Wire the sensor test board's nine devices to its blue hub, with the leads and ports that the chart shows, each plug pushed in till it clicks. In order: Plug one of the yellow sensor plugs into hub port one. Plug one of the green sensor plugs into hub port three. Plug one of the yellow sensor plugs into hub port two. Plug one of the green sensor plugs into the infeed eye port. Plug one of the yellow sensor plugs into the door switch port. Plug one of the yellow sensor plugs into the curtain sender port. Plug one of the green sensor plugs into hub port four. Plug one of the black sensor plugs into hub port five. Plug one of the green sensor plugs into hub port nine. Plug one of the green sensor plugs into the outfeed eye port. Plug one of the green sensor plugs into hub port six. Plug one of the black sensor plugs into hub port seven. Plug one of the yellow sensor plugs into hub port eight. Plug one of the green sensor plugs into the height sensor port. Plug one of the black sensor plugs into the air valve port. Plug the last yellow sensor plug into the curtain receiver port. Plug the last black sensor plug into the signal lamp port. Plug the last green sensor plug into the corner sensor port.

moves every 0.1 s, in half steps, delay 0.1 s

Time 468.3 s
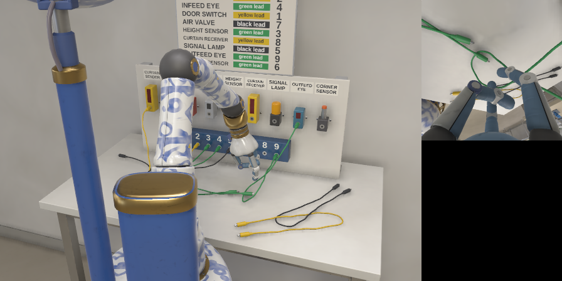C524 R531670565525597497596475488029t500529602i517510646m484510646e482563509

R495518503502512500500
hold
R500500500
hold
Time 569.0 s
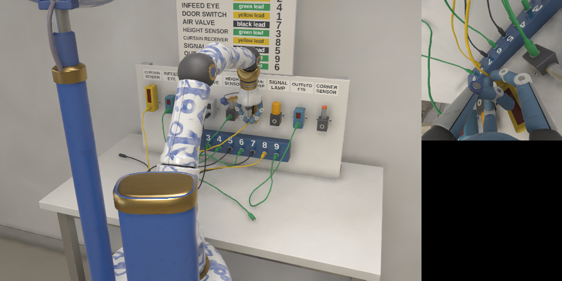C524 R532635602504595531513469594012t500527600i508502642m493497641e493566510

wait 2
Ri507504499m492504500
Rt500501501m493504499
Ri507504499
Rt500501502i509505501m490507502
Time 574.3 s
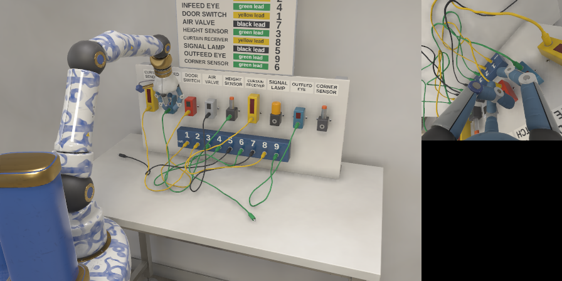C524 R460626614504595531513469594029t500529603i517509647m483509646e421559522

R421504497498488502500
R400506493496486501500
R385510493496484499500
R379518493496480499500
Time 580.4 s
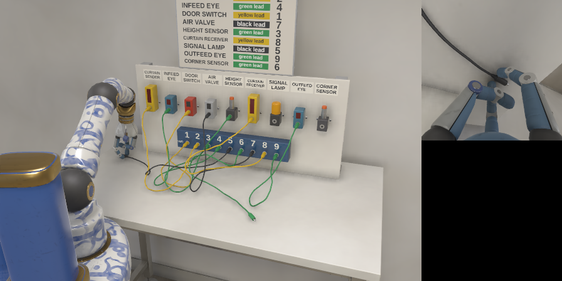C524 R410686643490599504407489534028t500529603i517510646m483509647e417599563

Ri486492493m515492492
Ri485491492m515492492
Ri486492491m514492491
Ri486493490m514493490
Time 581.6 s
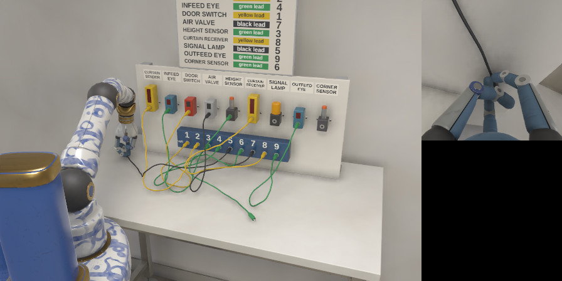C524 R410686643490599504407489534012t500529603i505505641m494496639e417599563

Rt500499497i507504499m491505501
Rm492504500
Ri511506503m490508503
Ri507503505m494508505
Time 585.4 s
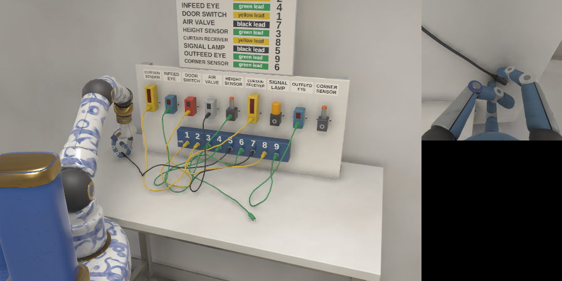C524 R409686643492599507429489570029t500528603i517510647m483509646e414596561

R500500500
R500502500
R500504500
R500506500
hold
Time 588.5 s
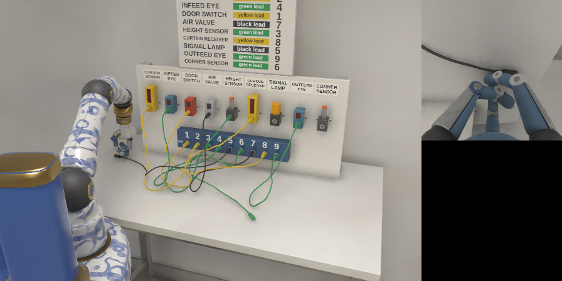C524 R409686643493599507429490569011t500528602i498493633m498505640e414596562

Rm508493493
hold
Rt500500501i493501497m506494498
Ri511511511m488503506
Rt500501502i511510511m485505507
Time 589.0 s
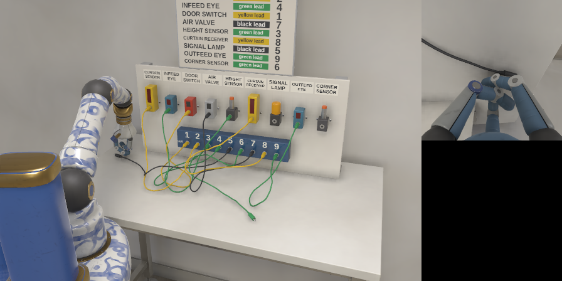C524 R409686643493599507429490569012t500527600i493493630m499504639e414596562

Rt500501502i512509511m486504505
Ri513509509m491502502
Rt500500498i514508507
Ri513507506m498501501
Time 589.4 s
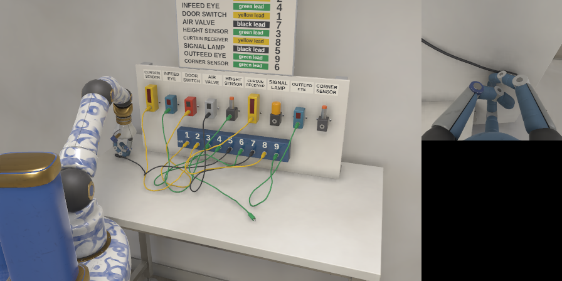C524 R409686643493599507429490569016t500528602i503502640m486508646e414596562

Rt500499498i509505504
hold
hold
Rt500500501
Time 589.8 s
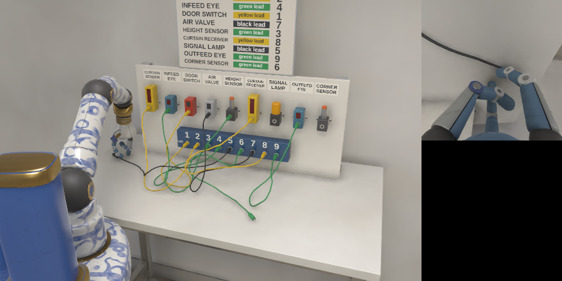C524 R409686643493599507429490569027t500528600i515509646m484509647e414596562

hold
Rt500501502
hold
R500492498
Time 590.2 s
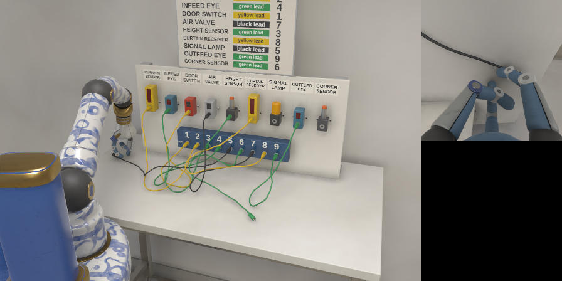C524 R409686643493599507429490569027t500528601i516509647m484509647e414596562

R498482500
R491468502500498500500
R482462507500494500500
R473462511500490500500
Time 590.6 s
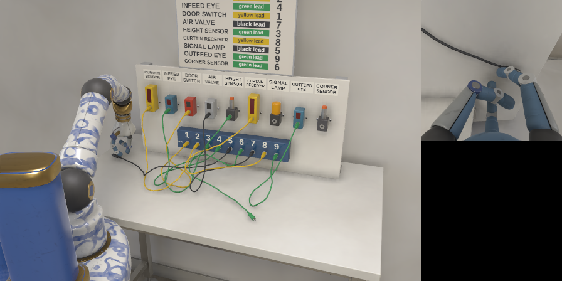C524 R408683643493599507428490569028t500529602i516509647m484509647e413595561

R469468514500488500500
R469480512500488500500
R476490510500490500500
R487496506
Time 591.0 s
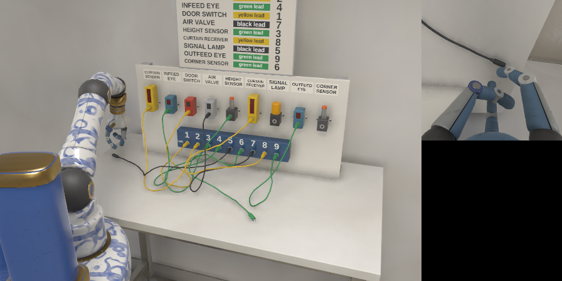C524 R403677645493599507424490564028t500529602i516509647m484509647e411596562

hold
hold
hold
hold
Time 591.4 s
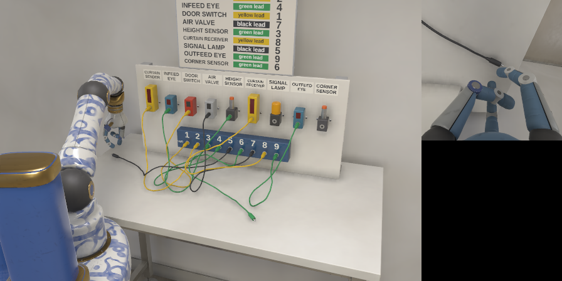C524 R401676646492599507422490562028t500529602i516509647m484509647e410597562

hold
hold
R502510490500498502500
R505522483500496502500
R508534477500494500500
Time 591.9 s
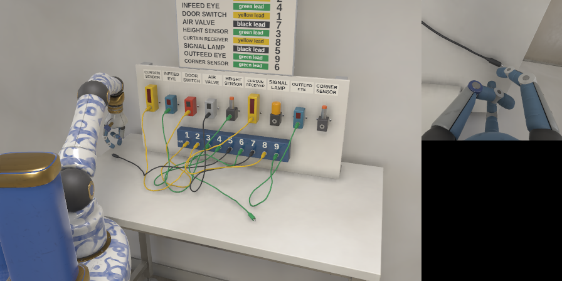C524 R401677646492599507422489561028t500529602i516509647m484509647e410597562

R509540475500494500500
R505534483
R501522492
R500512500
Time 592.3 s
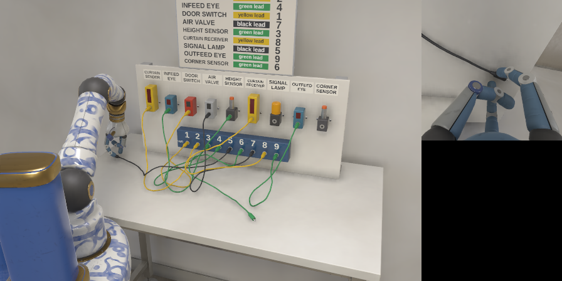C524 R402683642491599506420489558028t500529602i516509647m484509647e412594561

R500504500
R500500500
hold
hold
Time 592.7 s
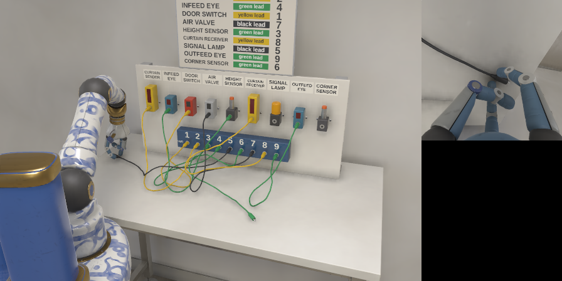C524 R402686641491599506420489558028t500529602i516509647m484509647e412595561

R500502500
hold
R500504500
R500504500
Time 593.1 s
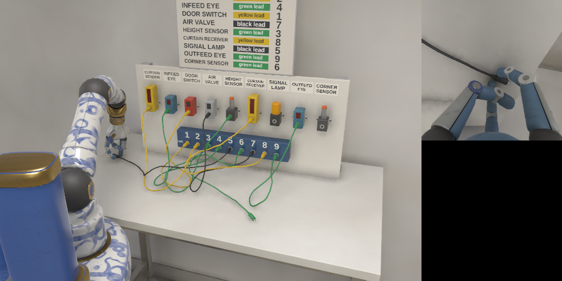C524 R402686641491599506420489558028t500529602i516509647m484509647e412595561

R500504500
R500504500
R500500500m499500500
Ri501501500m499501500
hold
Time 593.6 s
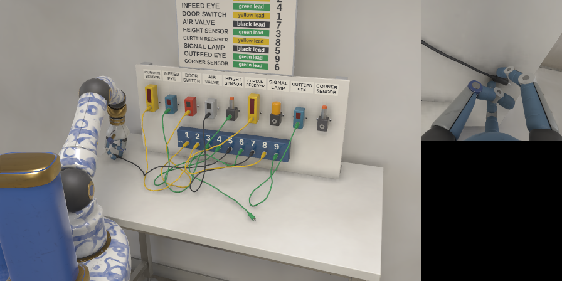C524 R402687641491599506420489558028t500529602i516509647m484509647e412595561

Rm498501500
Rm499500500
hold
Ri499500500m501500500
R500498498
R502496498
hold
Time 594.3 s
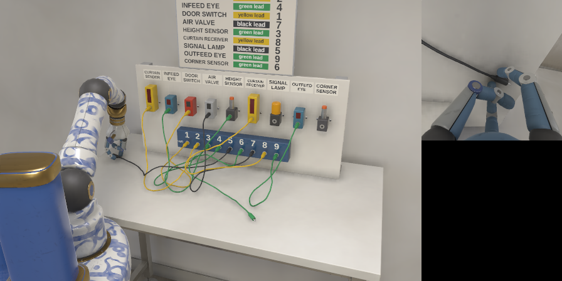C524 R402687641491599506420489558029t500529602i516510647m483510646e412595561

hold
hold
Ri492495499m508495499
Ri486491492m514491492
Ri486491492m514491492
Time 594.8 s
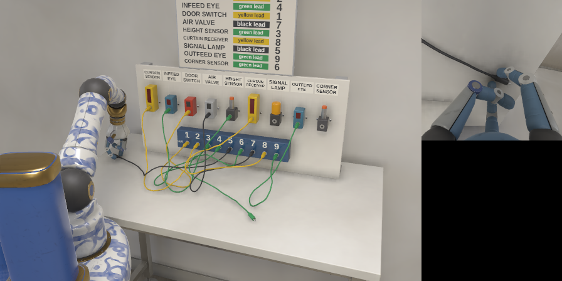C524 R402686641491599506420489558027t500529602i515509647m485509646e412595561

Ri486492491m514492491
Ri485494490m515494490
Ri485496490m515496490
Ri485498491m515498491
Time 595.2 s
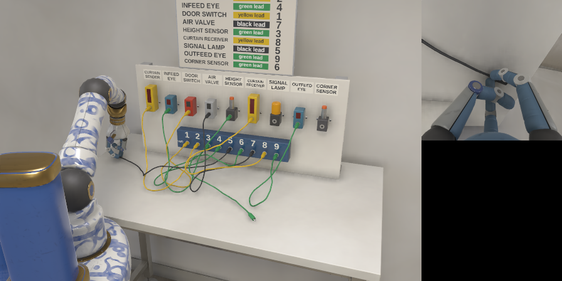C524 R402686641491599506420489558014t500529602i508500642m492500642e412595561

Rt500499498
Ri485499491
hold
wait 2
R500490500
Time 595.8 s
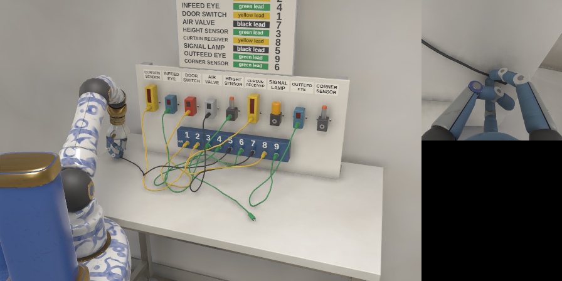C524 R402686641491599506420489558013t500528600i508500642m492500642e412595561

R498480498
R496462489
R493446474498500500500
R485432452
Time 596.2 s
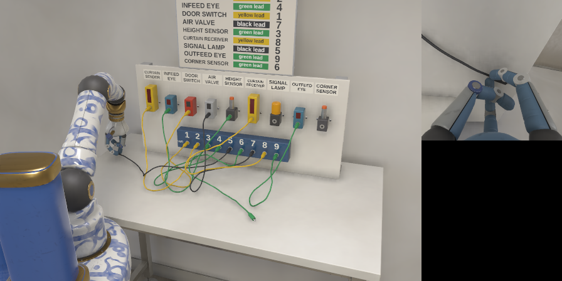C524 R402681640491599506420489559013t500527600i508500642m492500642e412592560

R476424432
R470420411
R468422400
R469430405
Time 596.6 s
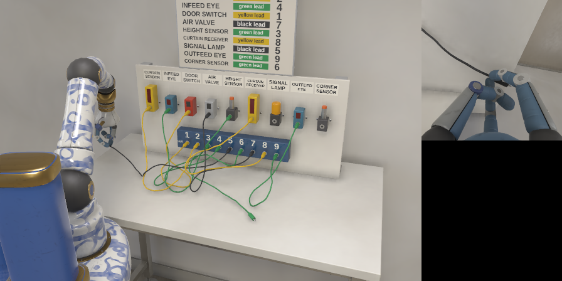C524 R396665625491599507420489558012t500528600i507500641m492500641e410576547

R472440419
R481456441
R489472461
R495486481
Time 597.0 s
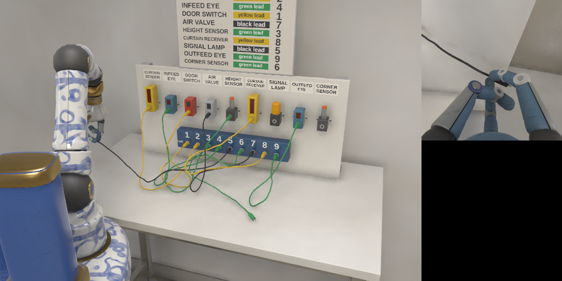C524 R391654610491599507420489558012t500528600i507500641m492500641e409563531

hold
R500500500
hold
hold
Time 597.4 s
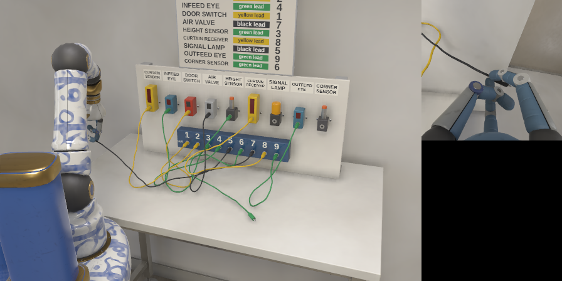C524 R391653608491599506420490558012t500527600i507500641m492500641e409562529

B499497500
B497493500
B495487500
B494481500
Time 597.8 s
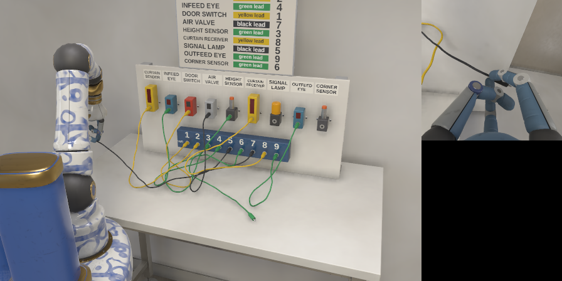C524 R393653607491599505420490558012t500528600i507500641m492500641e410562529

B492475500
B490470500
B487465500
B486460500
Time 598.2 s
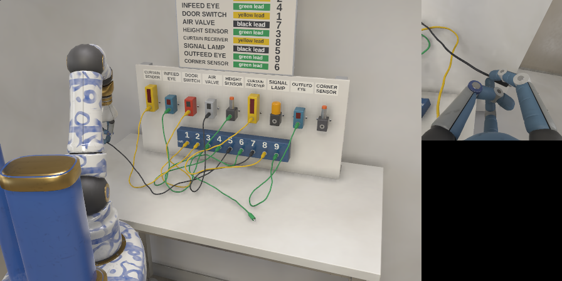C524 R402653604491599505420490558012t500528600i507500641m492500641e420562525

B485456500
B484453500
B483451500
B482448500
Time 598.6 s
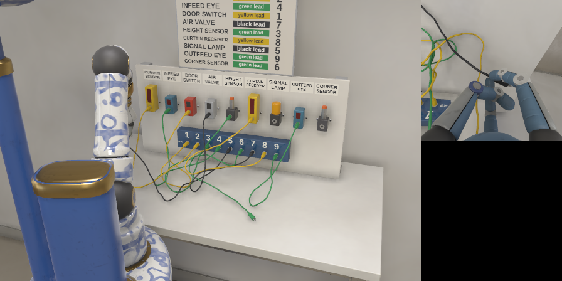C524 R422653597491599505420490558012t500528600i507500641m492500641e438562519

B482447499
B481447499
B481447500
B482447500
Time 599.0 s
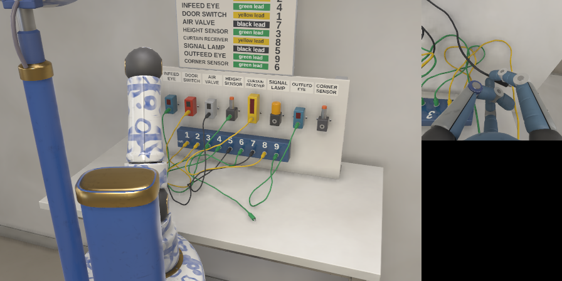C524 R445653590491599505420490559012t500528600i507500641m492500641e460562512

B483449500
B483451500
B484454500
B485457500
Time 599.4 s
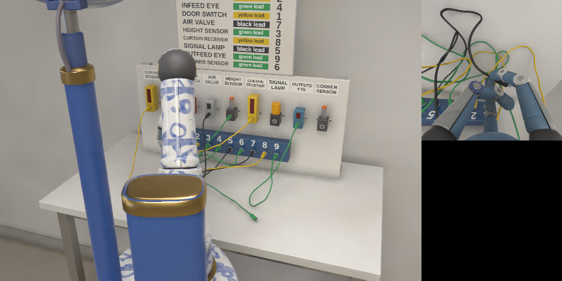C524 R466653583491599505420490559012t500527600i507500641m492500641e481562504

B487461500
B488466500
B490471500
B492476500
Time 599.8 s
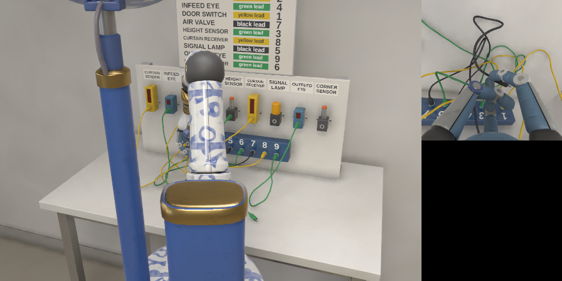C524 R482653577491599506420490559012t500528600i507500641m492500641e498562499

B494482500
B495488500
hold
hold
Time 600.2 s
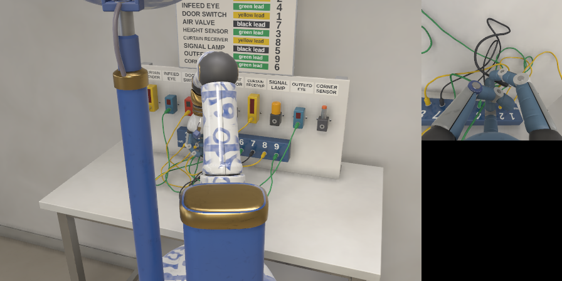C524 R488653575491599506420490559012t500527600i507500641m492500641e506562496

hold
hold
hold
hold
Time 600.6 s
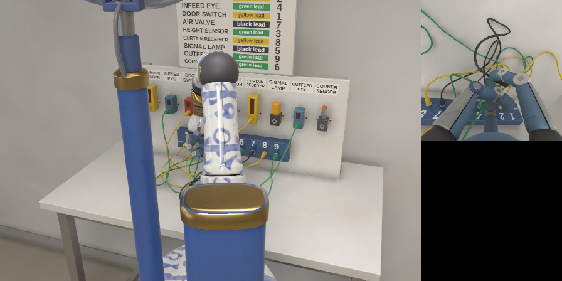C524 R488653575491599506420490559012t500528600i507500641m492500641e506562496

hold
hold
R512494500500506500500
R526488503500514500500
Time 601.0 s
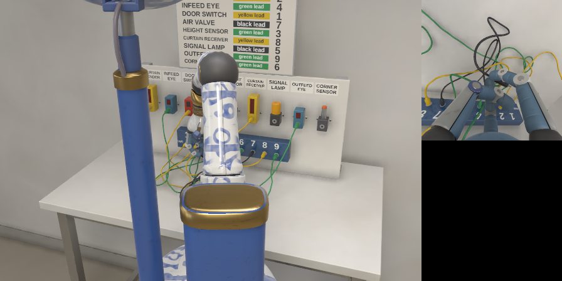C524 R488653575491599506420490559012t500528600i507500641m492500641e506562496

R546476505500528500500
R566468506500540498500
R586458508498550498500
R600452511498558500500
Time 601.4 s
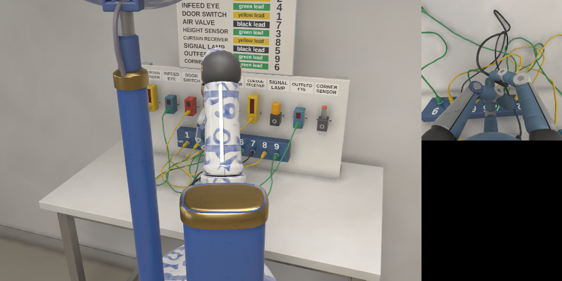C524 R499648576493600507435490575012t500527600i507500641m492500641e508561494

R608448512498562500500
R608448512498562498500
R608450512498562498500
R608450512498564498500
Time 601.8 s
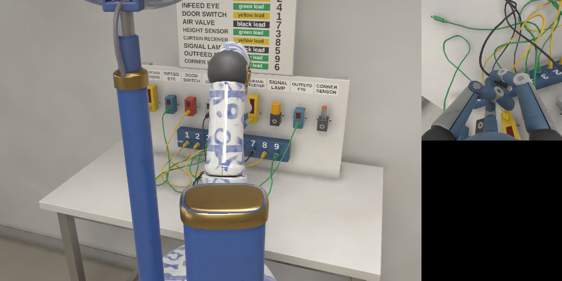C524 R522637578497600508474491596012t500528600i507500641m492500641e512561493

R608450512498562498500
R605450514498560498500
R597462516498554500500
R583474522498546500500
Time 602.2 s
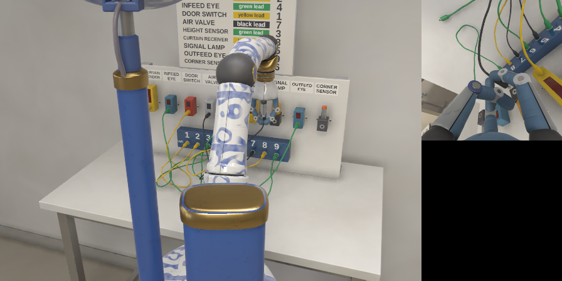C524 R544626580501600507518493598012t500527600i507500641m492500641e517564497

R561490524500532498500
R542502524500520498500
R521508520500510498500
R510510514
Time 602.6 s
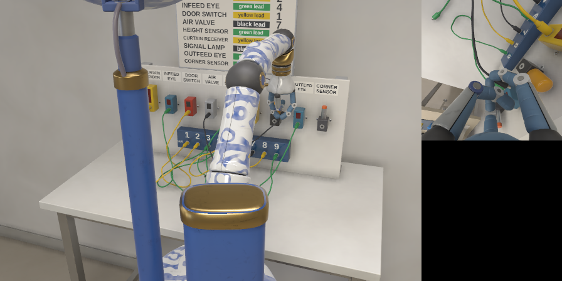C524 R556625585502600506539493592012t500528600i507500641m492500641e523570506

R502506509
hold
hold
hold
hold
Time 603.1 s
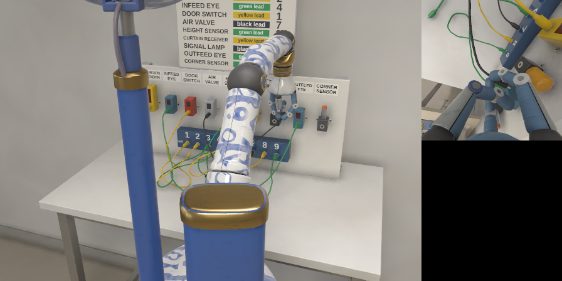C524 R557626587503600506539493592012t500528600i507500641m492500641e523572508

hold
hold
hold
R495508503
R488518508500498500500
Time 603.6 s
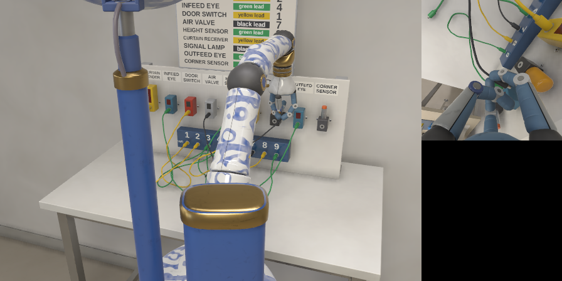C524 R557626587503600506539493592012t500528600i507500641m492500641e523572508

R479526514
R474530519500496500500
R474532519500496502500
R477532516500496502500
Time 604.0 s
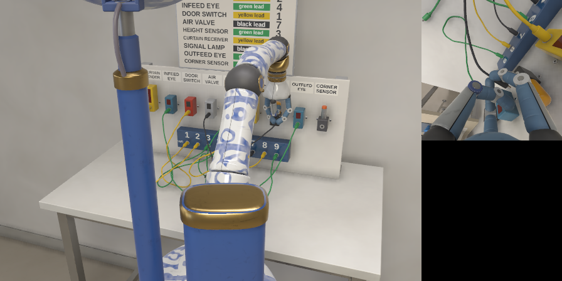C524 R552632590503600506537493593012t500528600i507500641m492500641e522573509

R481524513502496500500
R486518510
R497510507
R505508507
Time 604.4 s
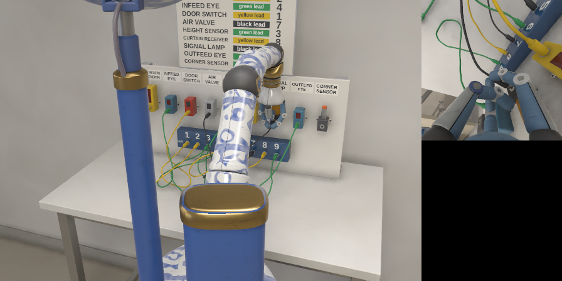C524 R549637592502600507535493593012t500527600i507500641m492500641e521575511

R507506505
R507504505
R505498507504500499500
R503494507509500498500
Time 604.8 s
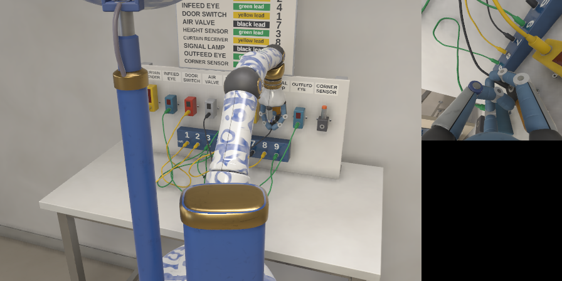C524 R550638594502600507535493593012t500528600i507499641m493500641e522576512

R501492506515500495500
R501490504518500493500
R501490504513500494500
R501494504507500497500
